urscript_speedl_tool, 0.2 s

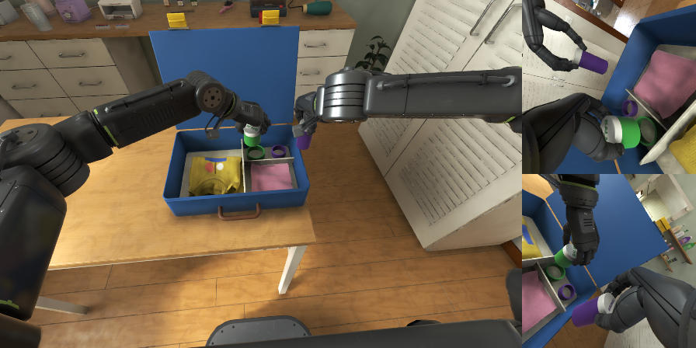R 110 347 424, 13 96 23, -34 -18 92, 31, tips 13 18 104, 18 61 105, 4 63 105, -11 57 102, -23 59 91. L -27 414 483, -4 91 42, -100 -1 -8, 43, tips 12 -14 104, 18 -69 105, 3 -69 105, -10 -64 102, -23 -65 92. Base. Camera 542, 0 79 62, 100 0 0

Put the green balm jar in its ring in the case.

speedl(in_tool([0.000, 0.000, 0.000, 0.00, 0.00, 0.00]), a=5) # right
rq_move(203) # right
set_thumb([0.000, 0.000, 0.000]) # right
set_index([0.000, 0.000, 0.000]) # right
set_middle([0.000, 0.000, 0.000]) # right
set_ring([0.000, 0.000, 0.000]) # right
set_little([0.000, 0.000, 0.000]) # right
speedl(in_tool([0.013, -0.013, 0.071, 0.00, 0.00, 0.00]), a=5) # left
rq_move(166) # left
set_thumb([0.008, 0.000, 0.000]) # left
set_index([0.000, 0.000, 0.000]) # left
set_middle([0.000, 0.000, 0.000]) # left
set_ring([0.000, 0.000, 0.000]) # left
set_little([0.000, 0.000, 0.000]) # left
set_base([0.000, 0.000, 0.00])
